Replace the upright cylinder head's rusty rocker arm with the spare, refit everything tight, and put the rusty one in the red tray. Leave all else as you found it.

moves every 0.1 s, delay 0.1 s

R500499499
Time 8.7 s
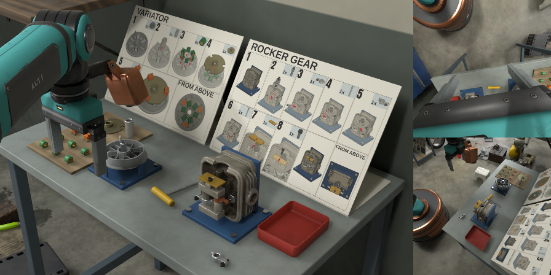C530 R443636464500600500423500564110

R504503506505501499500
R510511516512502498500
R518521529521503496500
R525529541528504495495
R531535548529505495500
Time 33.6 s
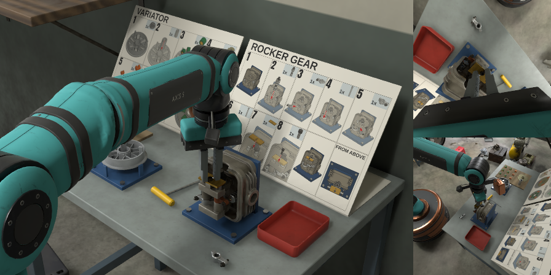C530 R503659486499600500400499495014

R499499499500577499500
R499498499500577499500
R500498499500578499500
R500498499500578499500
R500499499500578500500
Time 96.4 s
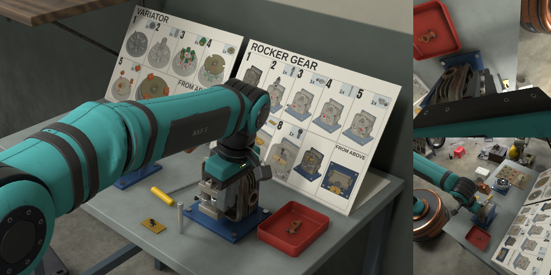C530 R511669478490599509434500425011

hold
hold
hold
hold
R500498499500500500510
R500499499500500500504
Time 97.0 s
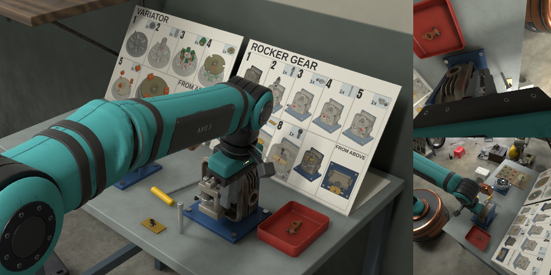C530 R512669480490599509434500425015

hold
R502499501501500500500
R500498500
R500493499
R500488498
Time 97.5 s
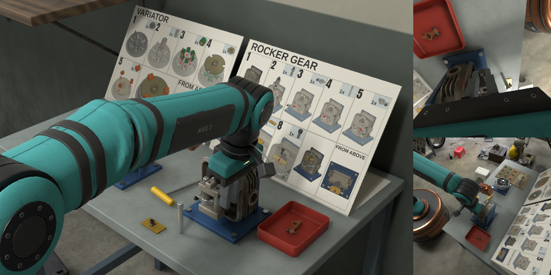C530 R512669479489599509434500425015

R499478493
R496470488501502499500
R488462483503505499500
R478459482504509499500
R466464493505512500500
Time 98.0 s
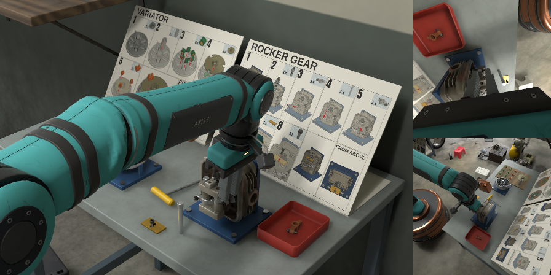C530 R510660476490599511432501427015

R456476505504514501505
R451497515503514503500
R452514516502513505504
R462525511501510505500
R473530506501507504500
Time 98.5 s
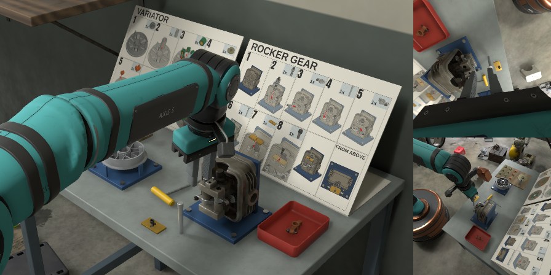C530 R493656479490598517420502440024

R486529502
R493526500
R497517499
hold
hold
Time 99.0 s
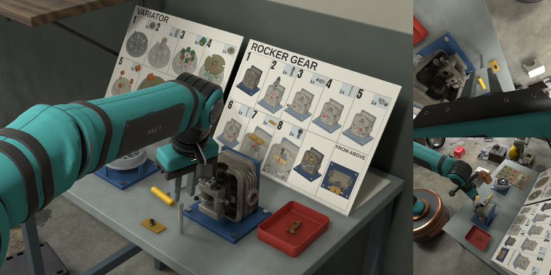C530 R488666480489598518417500444024

hold
hold
R500505499
R500510499499500500500
R500512499
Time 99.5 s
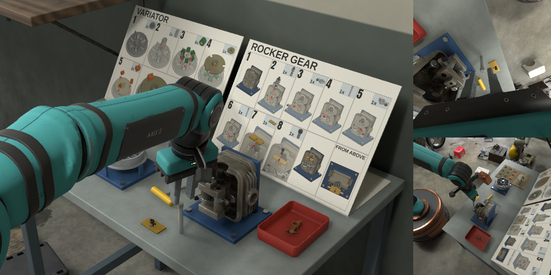C530 R488668480488598518417500444024

R500511499
R499508499
R499507499
hold
R500502499
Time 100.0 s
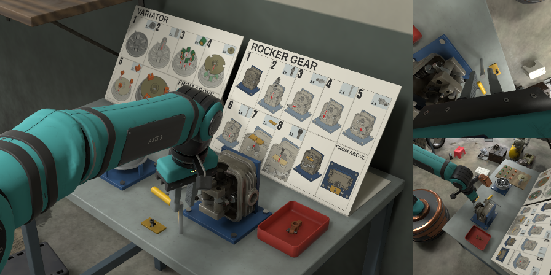C530 R488672480489598517417500444024

hold
R500499499500500500475
R500499499
hold
hold
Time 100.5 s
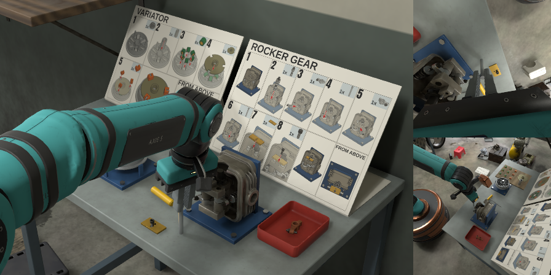C530 R488672480489598517417500444011

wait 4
R500499498
hold
hold
R502488498
R504476498
R511461498
R518451497
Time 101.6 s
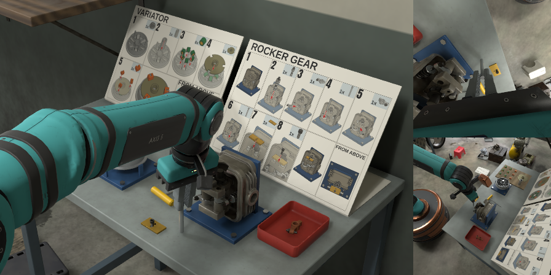C530 R489669479489598517417500444011

R524445496
R528443496
R530443498
R532448502
R532463509
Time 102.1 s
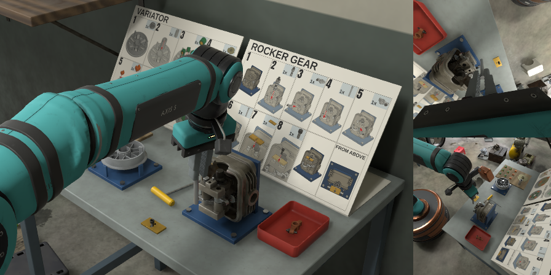C530 R499648479488598517417500444011

R529482515
R520499514
R511508508
R504509502
hold
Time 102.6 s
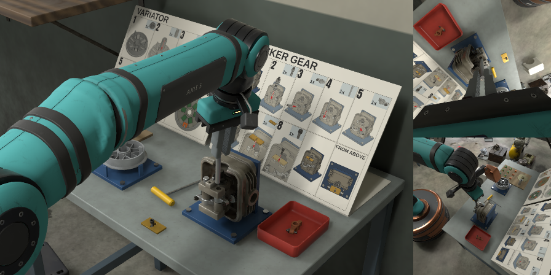C530 R508643483488598516417499444011

hold
hold
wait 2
R499500500
R499502500
R499504500
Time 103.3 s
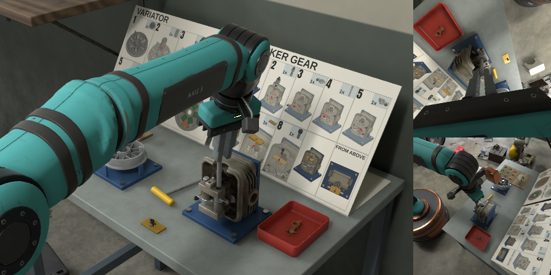C530 R508645483489598517417500444011

R499506499
R499508499
R499510499
R500511499
R500511499
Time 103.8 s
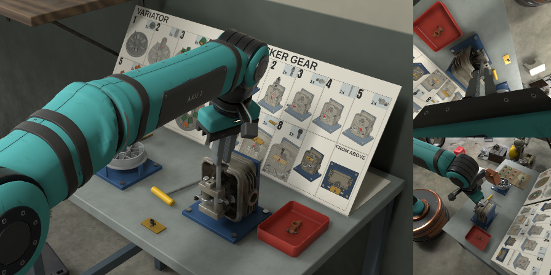C530 R508648484489598517417500444011

R500511499
R499511499
R499512499
R499513499
R500515499
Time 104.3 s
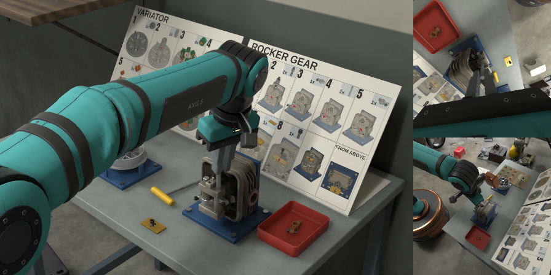C530 R507653484489598517417500444011

R500518499
R500519499
R500519499
R499516499
R499513499
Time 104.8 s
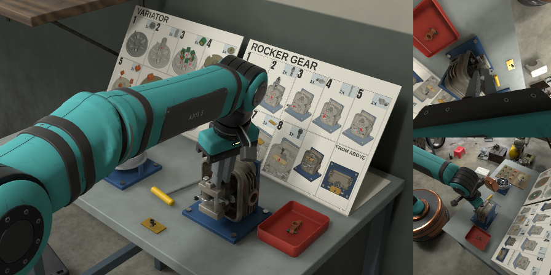C530 R508660484488598517417500444011

hold
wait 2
R500500499
hold
hold
R500500499500500500510
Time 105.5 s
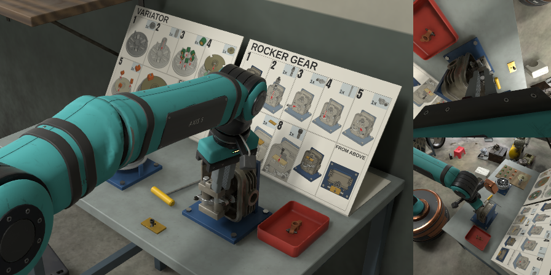C530 R508663483488598517417500444011

R500500499500500500506
hold
hold
R500495500
R500488500
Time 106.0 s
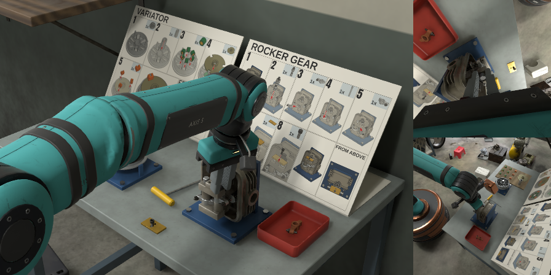C530 R507663483488598517417500444016

R497481498501503498500
R493476495504509496500
R485480491507518493500
R473489488510528492500
R461500489511538494511
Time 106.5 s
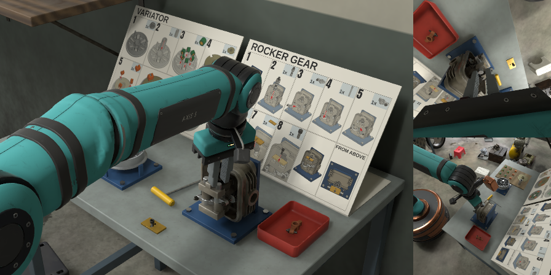C530 R505657482495598521412505454017

R449508494511546498500
R443514500511550502525
R443518506511550505500
R447523510511549506510
R456529514510548505500
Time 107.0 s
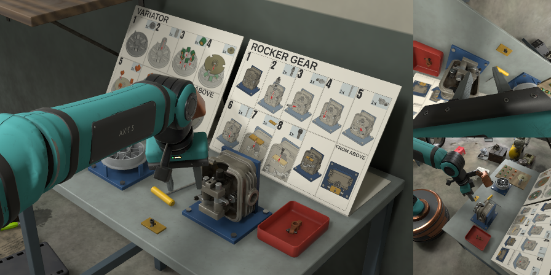C530 R484663482514594532403508521056

R464535516510546504507
R474538516508538502500
R483538513506528501500
R490535508504517500500
R495529503502509500500
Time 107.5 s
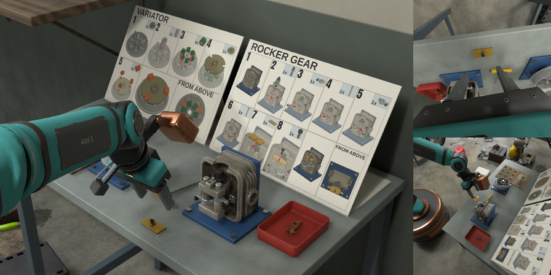C530 R474676487526591532422501563063

R498519500
hold
hold
hold
hold
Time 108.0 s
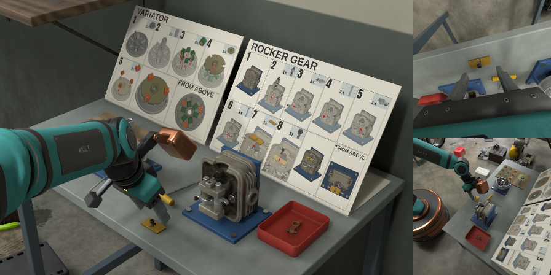C530 R473682488528591531426500567063

hold
R501503498
R501507498
R501510498
R501511499
R501511499
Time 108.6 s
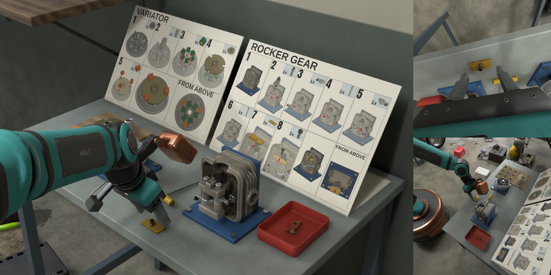C530 R473685488528591531426500567063

R500512499
R500509498
R500505498
hold
hold
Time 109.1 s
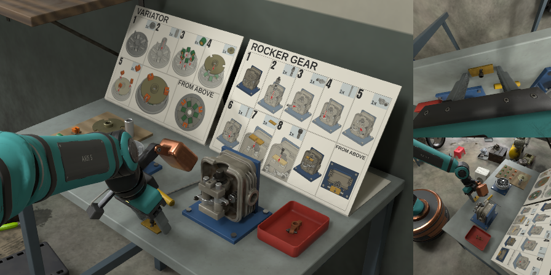C530 R473689488528591531426500567063

R500499499500499500478
hold
hold
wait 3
R500493499
R501487499
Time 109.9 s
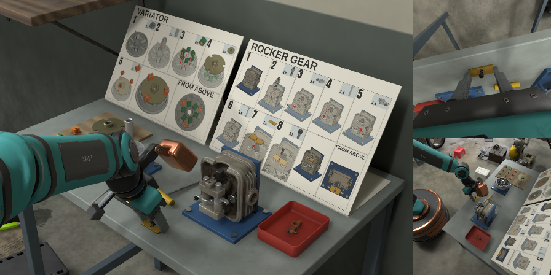C530 R473689488528591531425500566050

R503478499
R507470499501500501500
R514459499502500502500
R521448500502500503500
R528442499502500503500
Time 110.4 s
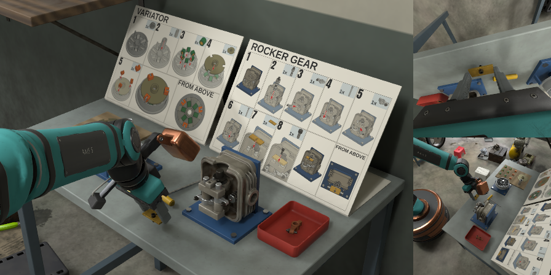C530 R476679488527591532425499566050

R534439500
R541442500
R547448500
R553461499499500498500
R555475498498501497500
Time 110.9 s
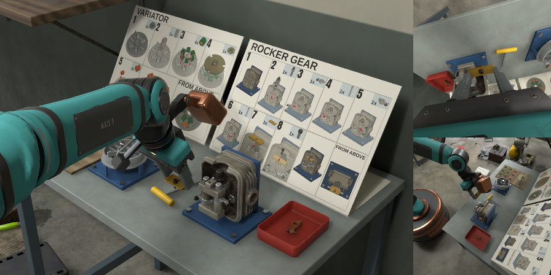C530 R490658488524591533425496566050

R544492498498501496500
R529504499
R515508499
R506505499
hold
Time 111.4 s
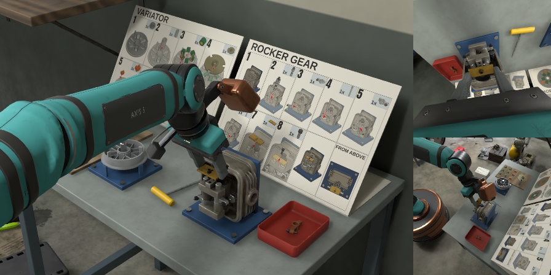C530 R504656488528591531425500566050

hold
hold
R499500499
R499502498
R499503498
R500504498
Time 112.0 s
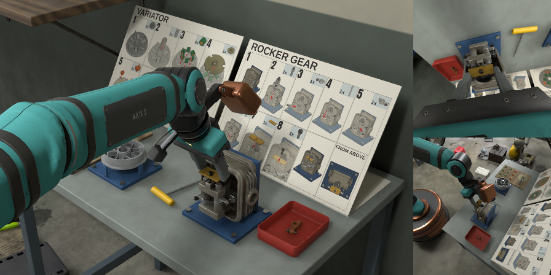C530 R504657488528591531425500567050

R500503499
R500503499
R500504499
R500506499
hold
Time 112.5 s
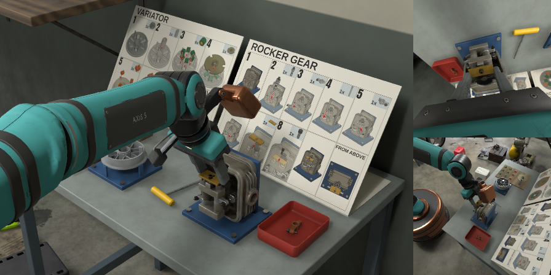C530 R504659488528591531425500566050

hold
hold
hold
R500500499500500500510
hold
hold
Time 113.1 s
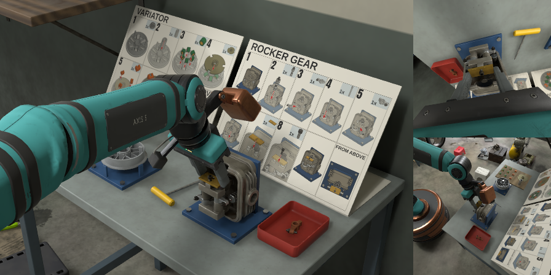C530 R504660488528591531425500566060

hold
R499495498499499500500
R499488498498498501500
R499485498495496503500
R498486498492493506500
R498490498489491508497
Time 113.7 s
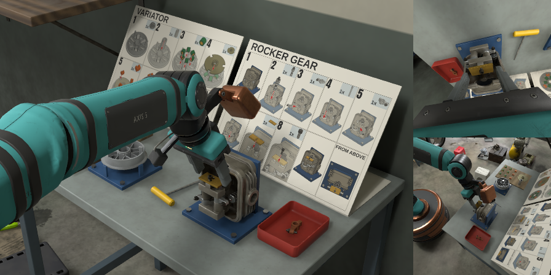C530 R504657488526592529424501565060

R497494497487489509500
R497494497486489510490
R497494496486489510500
R497494496485489510493
R498494496485489510500
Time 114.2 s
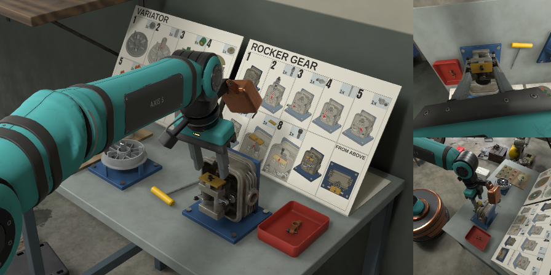C530 R503655487511598515415502553042

R498496496487490509474
R499501497490492507500
R499503497493494505500
hold
hold
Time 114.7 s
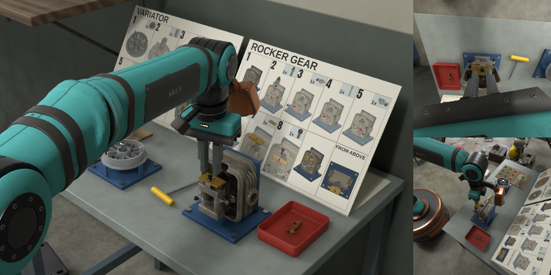C530 R503655486500600500409500542016

hold
hold
R500502499
R500504499
R499506499501501500500
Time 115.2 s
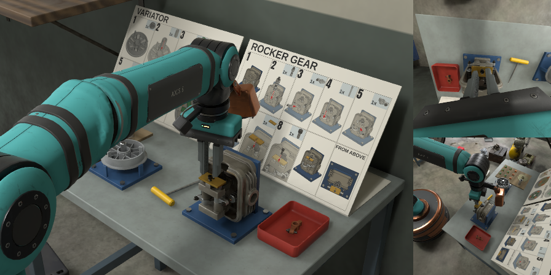C530 R502656486500600500409500542016

R499506499
R499506499
R500506499
hold
hold
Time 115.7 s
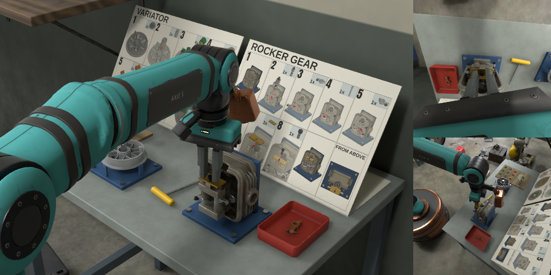C530 R502659486500600500409499542016

hold
R500499499500500500484
hold
hold
hold
R500499499500503500500
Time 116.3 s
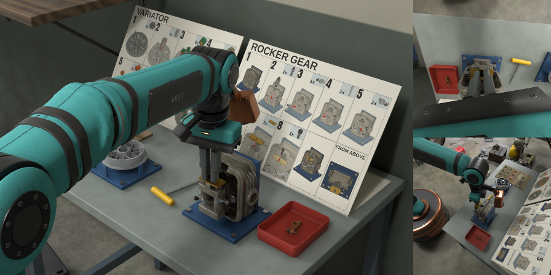C530 R502659486500600500409499542009

R500499499500523500500
R500499499500545500500
R500499499500564500500
R500499499500572500500
R500499499500576500500
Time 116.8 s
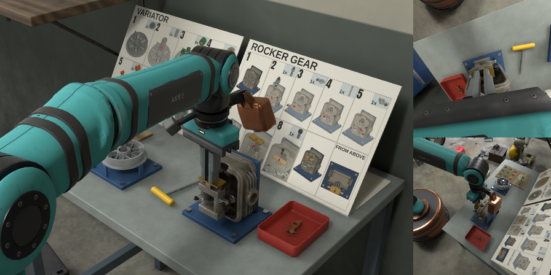C530 R502659486500600501455499589009

R500499499500577500500
R500499499499577500500
R500499499499577500500
R500499499499577500500
R500499499500578500500
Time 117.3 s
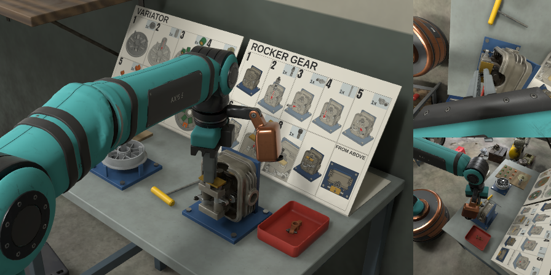C530 R502659486500600501546499589009

R500499499500578500500
R500499499500578501500
R500499499500577501500
R500498499500573501500
R500498499500554501500
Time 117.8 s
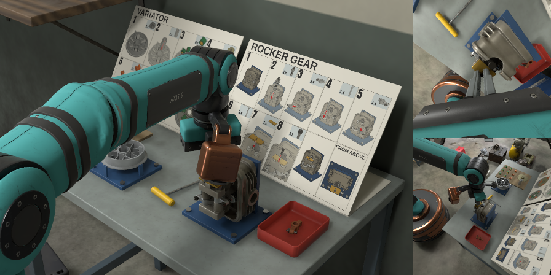C530 R502659486501600500600499505009

R500498499500532501500
hold
hold
hold
hold
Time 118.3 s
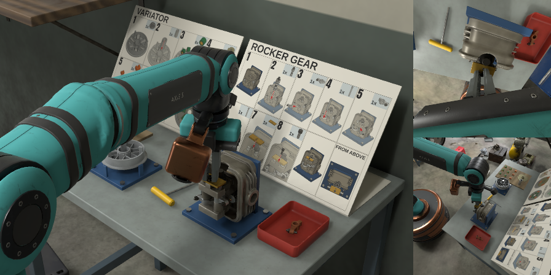C530 R502659486500600500597500478009

R500498499500500500510
R500498499500500500506
hold
hold
R500499499500496500500
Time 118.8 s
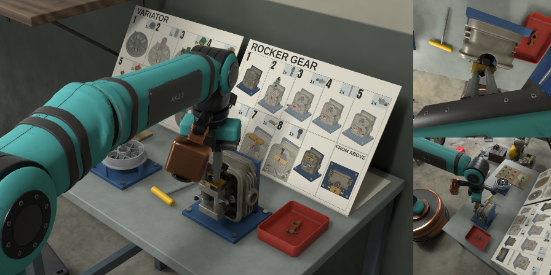C530 R502659486500600500597500478015

R500499499500477500500
R500499499501454500500
R499499499501436500500
R499499498501427500500
R499499498500424499500
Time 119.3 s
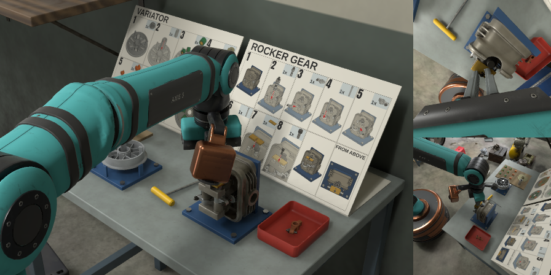C530 R502659486499600500594500534015

R500499498500423499500
R500498499500423499500
R500498499500423500500
R500498499500422500500
R500499499501422500500
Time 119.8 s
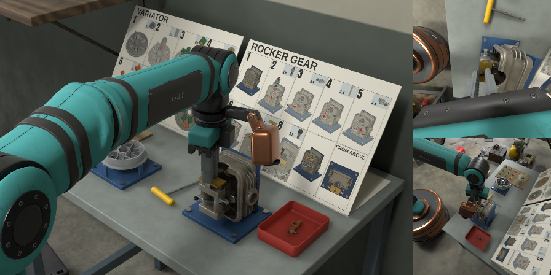C530 R502659486500600500518500598015

R500499499501422500500
R500499499501423500500
R500499499501423500500
R500499499501423500500
R500498499501423500500
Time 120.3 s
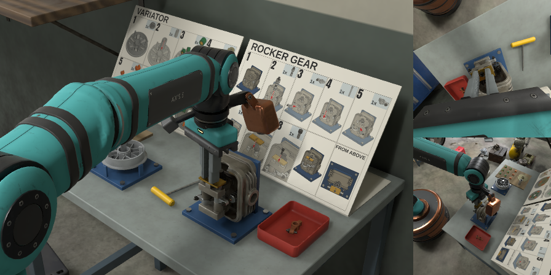C530 R502659486500600500424500565015

R500498498501422500500
R500498498500422500500
R500499498500422500500
R500499499500423500500
R500499499500423500500
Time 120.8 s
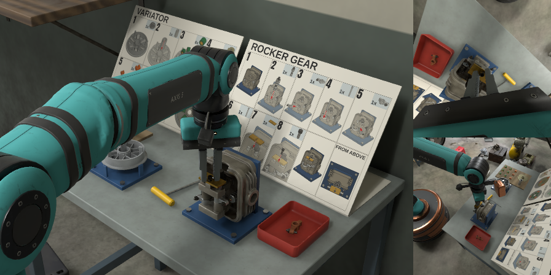C530 R502659486500600500406500466015

R500498499500423500500
R500498499500423500500
R500498499500423500500
R500499499500422500500
R500499499500422500500
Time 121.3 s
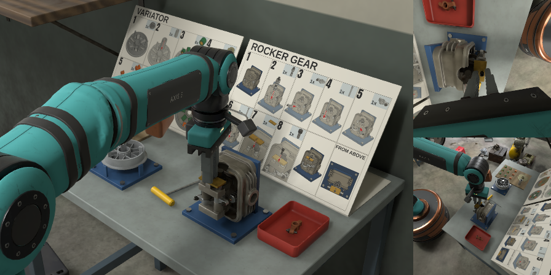C530 R502659486501600500482500402015

R500499499500422500500
R500499499500423500500
R500499499500427500500
R500499499499446500500
R500498499499468500500
